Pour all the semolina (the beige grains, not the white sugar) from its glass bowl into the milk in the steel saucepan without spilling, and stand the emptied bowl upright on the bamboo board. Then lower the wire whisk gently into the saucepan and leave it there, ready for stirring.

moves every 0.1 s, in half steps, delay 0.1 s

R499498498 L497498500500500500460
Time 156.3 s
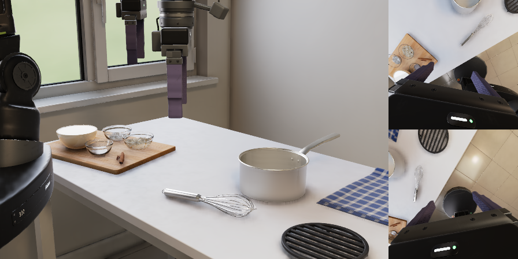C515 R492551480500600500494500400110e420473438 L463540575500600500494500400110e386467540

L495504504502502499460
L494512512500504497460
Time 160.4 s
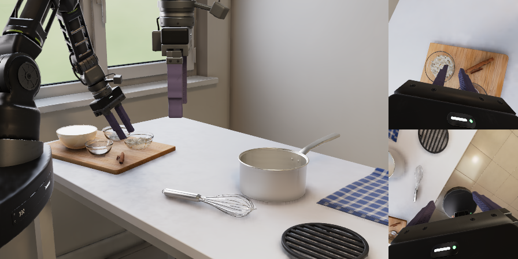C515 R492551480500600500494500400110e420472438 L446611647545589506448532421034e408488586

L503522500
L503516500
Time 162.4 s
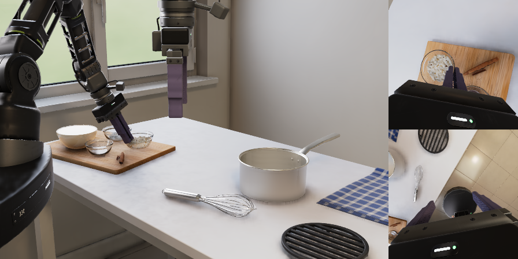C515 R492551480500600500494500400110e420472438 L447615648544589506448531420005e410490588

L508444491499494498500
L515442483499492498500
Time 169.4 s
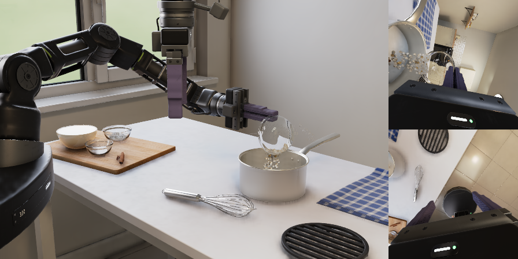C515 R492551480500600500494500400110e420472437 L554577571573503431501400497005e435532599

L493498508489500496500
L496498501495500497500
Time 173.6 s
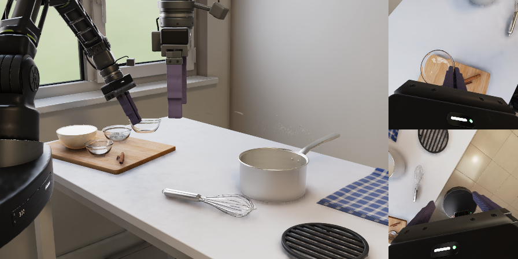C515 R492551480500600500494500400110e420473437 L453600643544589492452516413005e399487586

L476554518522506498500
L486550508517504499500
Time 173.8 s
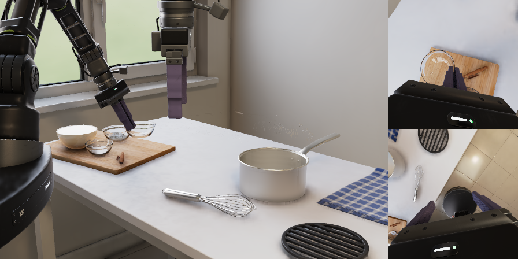C515 R492551480500600500494500400110e420473437 L450604646545589497451522416005e398488588

L492538503510504500500
L496524501506502501500
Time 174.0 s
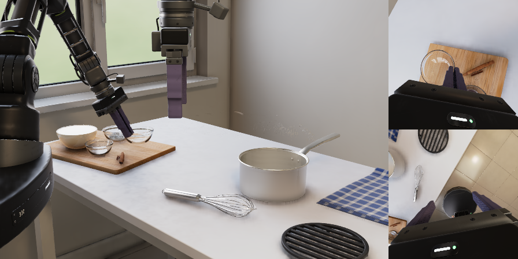C515 R492551480500600500494500400110e420473437 L447612648545589504449530419005e397490590

L497514500
L499506498502500499500
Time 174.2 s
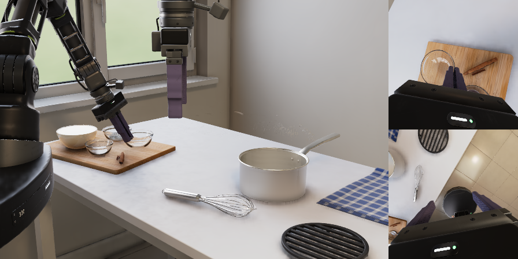C515 R492551480500600500494500400110e420473437 L447615648545589505448531421005e396492591

hold
L499498498
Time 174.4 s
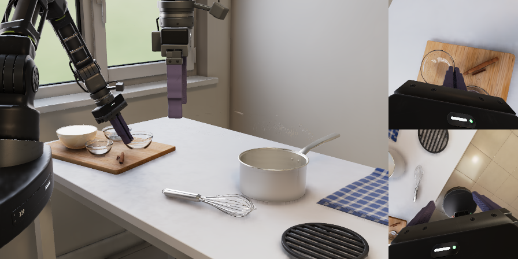C515 R492551480500600500494500400110e420473437 L447616648545589506448531421005e396492592

hold
hold
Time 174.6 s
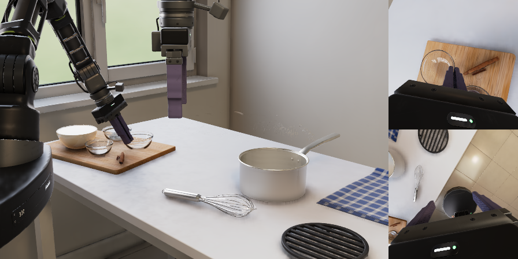C515 R492551480500600500494500400110e420473437 L447616648545589506448531421005e396492592

L499498498500500500529
hold
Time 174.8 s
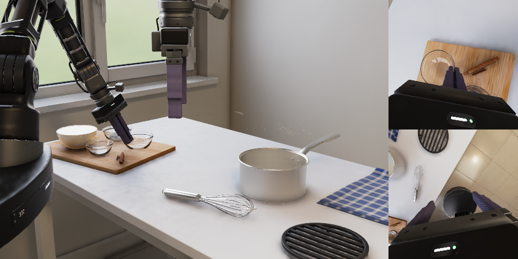C515 R492551480500600500494500400110e420473437 L447616648545589506448532421005e396492592

hold
hold
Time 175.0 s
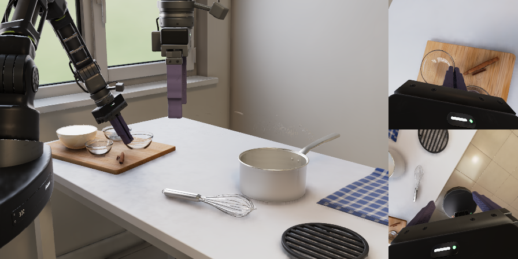C515 R492551480500600500494500400110e420473437 L447616648545589506448531421005e396492592

hold
hold
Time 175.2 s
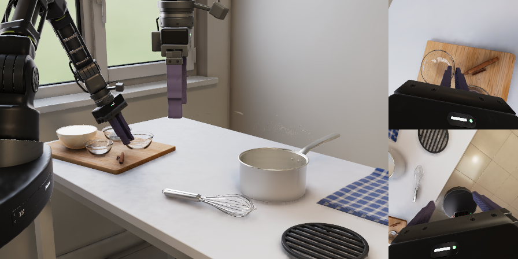C515 R492551480500600500494500400110e420473437 L447616648545589506448531421016e396492592

hold
hold
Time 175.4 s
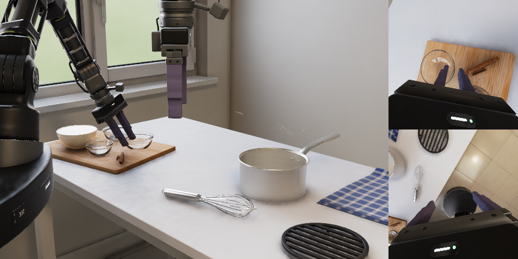C515 R492551480500600500494500400110e420473437 L447616648545589506448531421034e396492592

L499494498
L498486497
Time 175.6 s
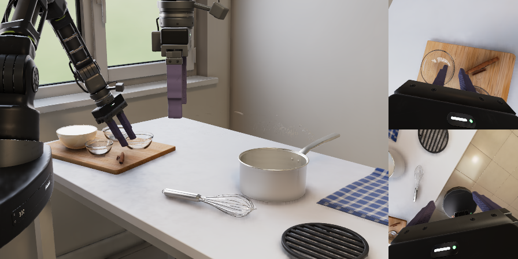C515 R492551480500600500494500400110e420473437 L447616648545589506448531421034e396492592

L496476495
L497462492
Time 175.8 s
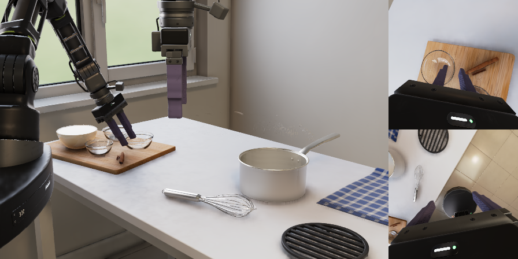C515 R492551480500600500494500400110e420473437 L447615648545589506448531421034e396491591

L499452483500500500540
L509444465497500500540
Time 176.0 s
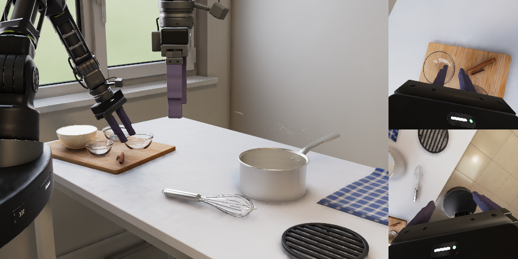C515 R492551480500600500494500400110e420473437 L447612647545589506448532421034e396489589

L521446446494502499540
L532456427490502500540
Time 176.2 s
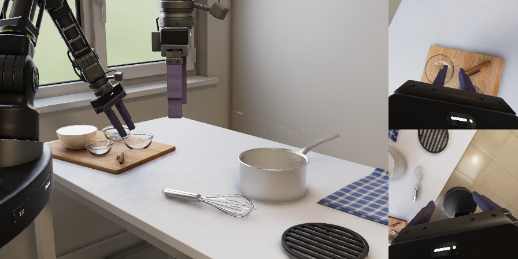C515 R492551480500600500494500400110e420473437 L447607645545589506448531421034e397485584

R499498498 L539468414490502500539
L543480406489504499500
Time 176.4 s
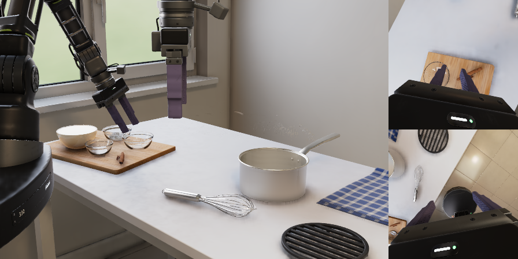C515 R492551480500600500494500400110e420473438 L451601636545589502447528420046e398481579

L543490403487504500500
L545498402487504500500
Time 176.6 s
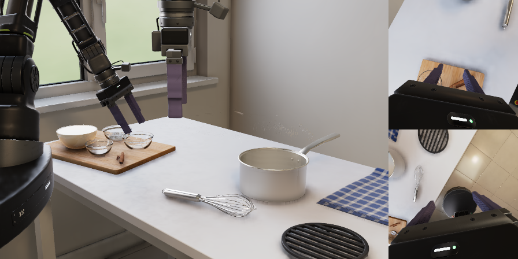C515 R492551480500600500494500400110e420473438 L456599626545589498447526419064e399477574

L546502400487504500500
L546504400487504500500
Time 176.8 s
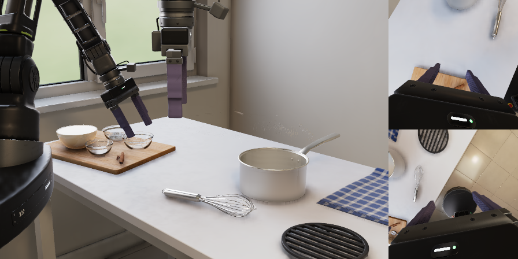C515 R492551480500600500494500400110e420473438 L460598618545589495446523419076e400476571

L546502400487504500500
L546502400487502500500
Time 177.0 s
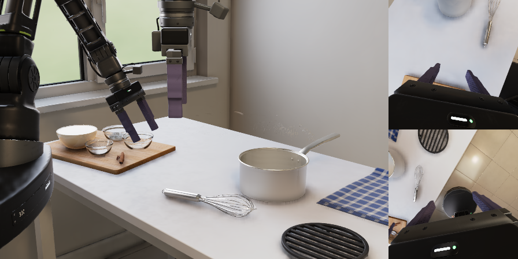C515 R492551480500600500494500400110e420473438 L465599607545589490445519419076e401475569

L546504400489502499500
L545504402489504499500
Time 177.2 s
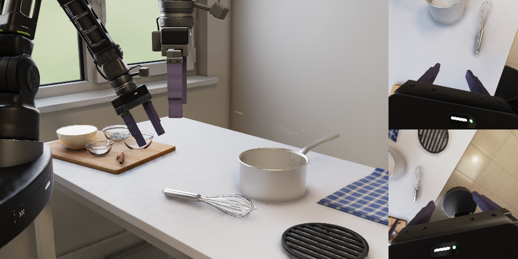C515 R492551480500600500494500400110e420473438 L472600594544588484444514418076e402474568

L543506403487504500500
L541512410489502499500
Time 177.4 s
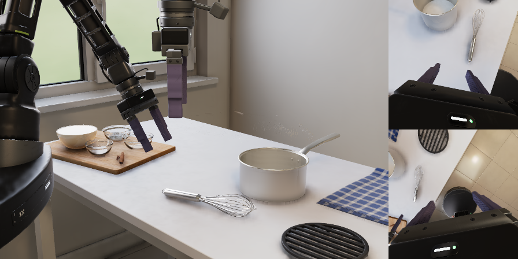C515 R492551480500600500494500400110e420473438 L477600583544587480443511419076e403475568

L537522418490502500500e515522536
L532534427490504500500e521534552
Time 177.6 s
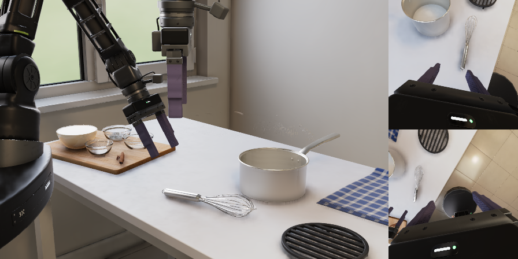C515 R492551480500600500494500400110e420473438 L482602573544586476442507419076e404476570

L527544443492502499500
L520546454493502498500
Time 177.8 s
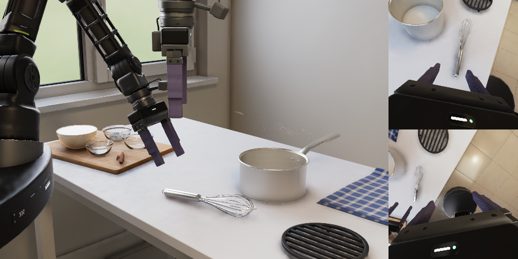C515 R492551480500600500494500400110e420473438 L486606565543586472441504419076e407479576

L514540466494502499500
L508528478
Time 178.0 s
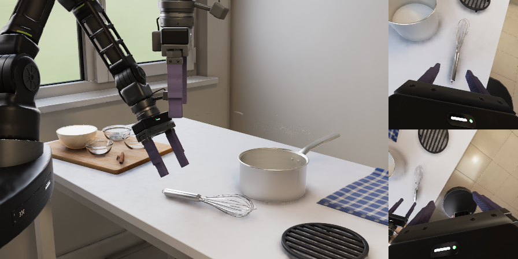C515 R492551480500600500494500400110e420473438 L488612559544585469441501420076e410485582

L503516485499500498500
L499506493
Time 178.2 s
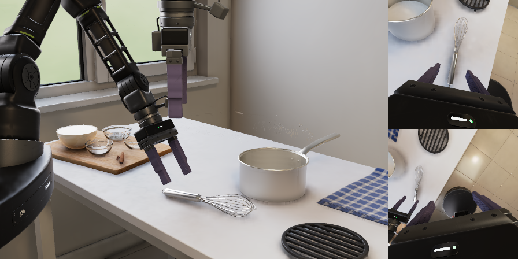C515 R492551480500600500494500400110e420472438 L489615557543584468440500420076e412488585

hold
hold
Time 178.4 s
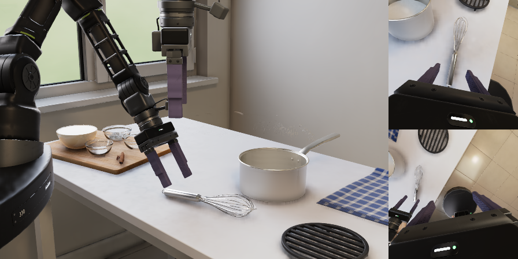C515 R492551480500600500494500400110e420472437 L490616556544584468440500420076e413489586

L497502500500500500468
L497510500
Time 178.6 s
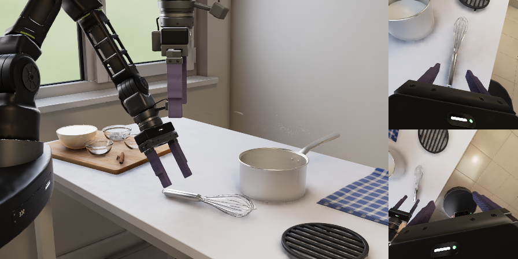C515 R492551480500600500494500400110e420473438 L490616556544584468440500420076e413489586

L497518500500498500500
L497526500
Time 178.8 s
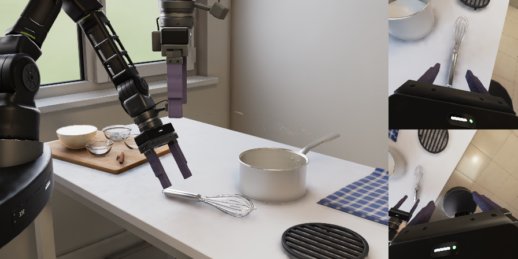C515 R492551480500600500494500400110e420473438 L490617556544584468440500420076e413490587

L497528500500498500500
L497528500
